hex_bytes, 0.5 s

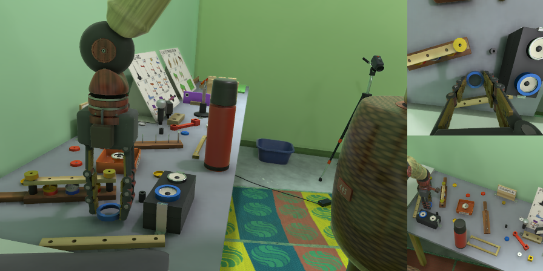R -148 317 504, 0 100 0, 100 0 1, 45. Camera 350, 3 32 95, 100 -8 0

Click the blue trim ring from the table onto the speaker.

90B9BC464800800800B92
